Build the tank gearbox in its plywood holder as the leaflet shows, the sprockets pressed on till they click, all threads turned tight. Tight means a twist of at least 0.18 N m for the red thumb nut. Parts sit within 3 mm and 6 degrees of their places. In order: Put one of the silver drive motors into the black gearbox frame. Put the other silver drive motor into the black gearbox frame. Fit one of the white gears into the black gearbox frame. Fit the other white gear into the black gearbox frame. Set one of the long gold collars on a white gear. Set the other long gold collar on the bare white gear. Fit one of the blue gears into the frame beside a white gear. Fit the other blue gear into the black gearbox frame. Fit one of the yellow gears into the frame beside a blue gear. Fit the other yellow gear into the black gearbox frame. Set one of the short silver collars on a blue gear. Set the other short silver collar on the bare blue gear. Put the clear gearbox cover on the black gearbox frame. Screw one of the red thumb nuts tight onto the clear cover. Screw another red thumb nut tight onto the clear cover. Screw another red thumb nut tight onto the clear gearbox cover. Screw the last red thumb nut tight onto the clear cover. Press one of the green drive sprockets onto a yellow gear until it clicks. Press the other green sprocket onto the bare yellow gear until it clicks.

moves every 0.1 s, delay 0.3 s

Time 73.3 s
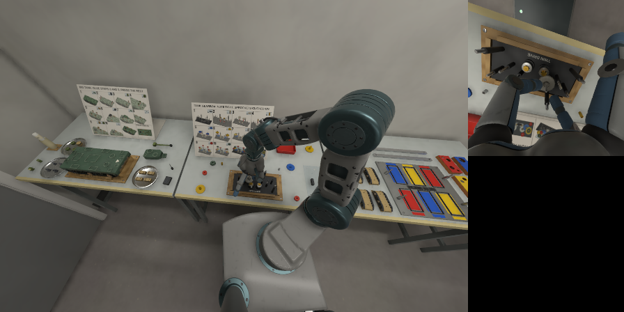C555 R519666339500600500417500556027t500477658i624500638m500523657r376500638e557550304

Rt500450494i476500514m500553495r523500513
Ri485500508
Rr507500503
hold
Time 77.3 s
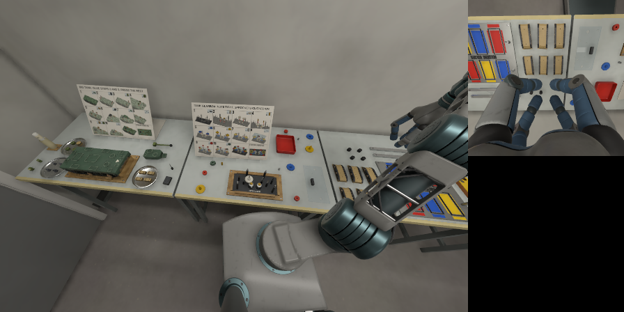C555 R661612348500600500438500578029t500476658i523500658m500524658r476500658e610559299

B499500513
B498500529
R498499501 B496500544
R498499502 B495500555
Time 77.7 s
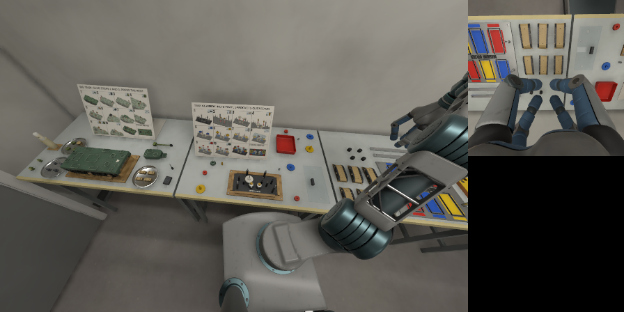C555 R661612348500600500438500578029t500476658i523500658m500524658r476500658e610559299

B495500563
R500500501 B495500569
B494500572
B494500572
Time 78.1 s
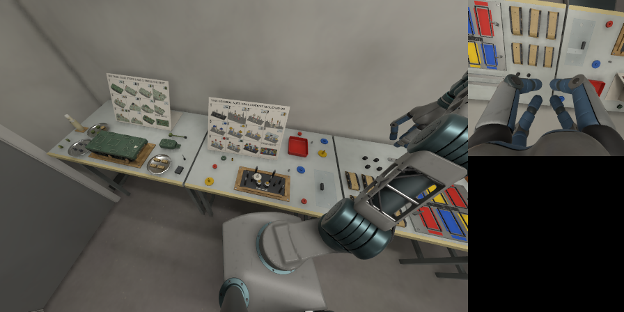C555 R661612348500600500438500578029t500476658i523500658m500524658r476500658e609559299

B494500569
B495500562
B496500553
R500500499 B496500541
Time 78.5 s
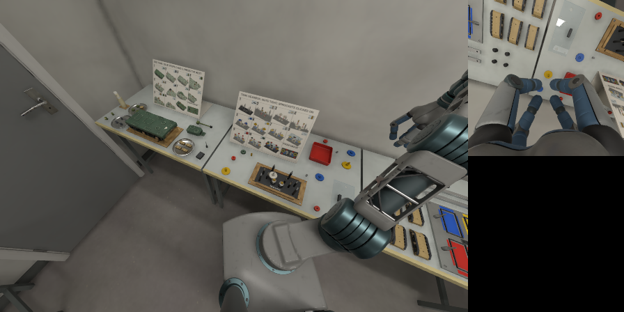C555 R661612349500600500438500578029t500476658i523500658m500524658r476500658e610559299

B497500528
R501500498 B499500513
R501500499 B504500507
B512500514
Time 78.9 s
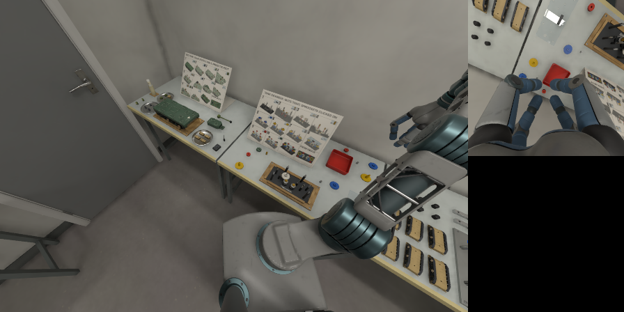C555 R661612348500600500438500578029t500476658i523500658m500524658r476500658e610559298

B523501530
R498501504 B534501545
R498500504 B543502555
B549503563
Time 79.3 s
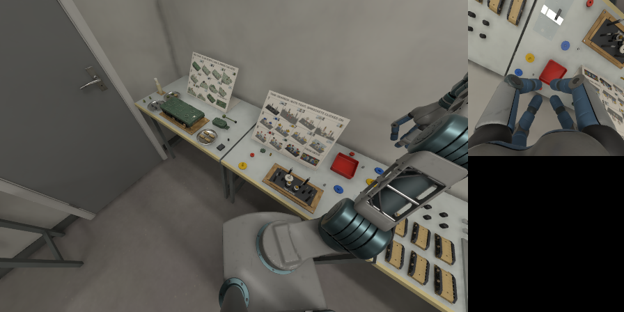C555 R661612348500600500438500578029t500476658i523500658m500524658r476500658e609559299

R499499501 B552503569
B554503570
B554503570
R500500500 B551503567
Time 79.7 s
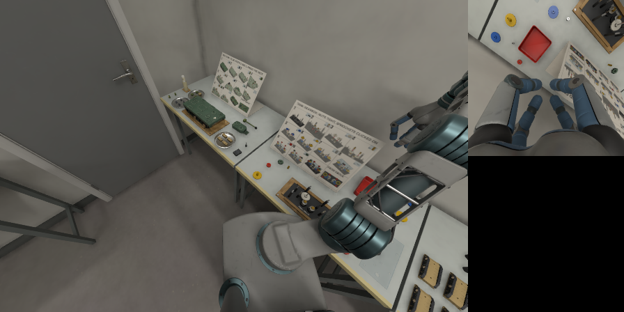C555 R660612348500600500438500578029t500476658i523500658m500524658r476500658e609559299

B545503559
B538502548
B529501535
R501500497 B518501522
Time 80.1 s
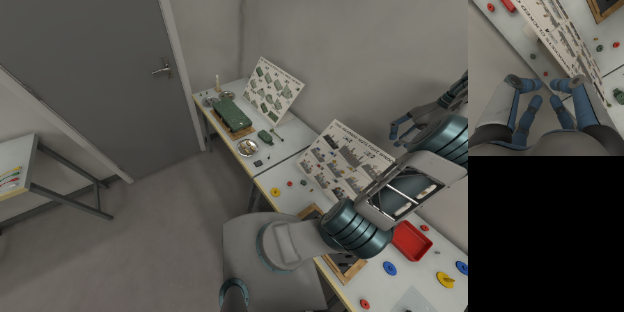C555 R660612348500600500438500578029t500476658i523500658m500524658r476500658e610560298

B507501510
R501499496
hold
hold
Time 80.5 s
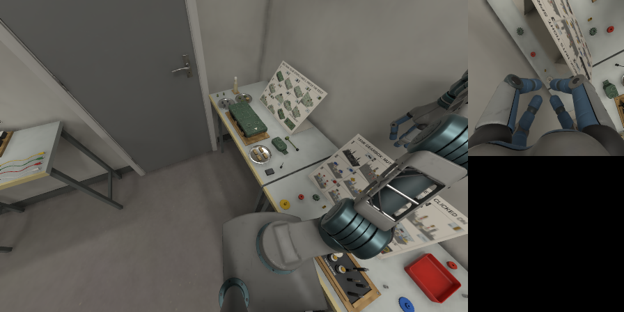C555 R661612348500600500438501578029t500476658i523500658m500524658r476500658e610560298

hold
hold
R500500500
hold
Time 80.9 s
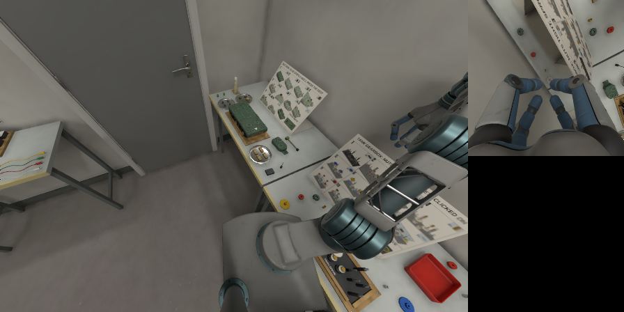C555 R661612348500600500438500578029t500476658i523500658m500524658r476500658e610559298

hold
hold
hold
R499507506 B500500500
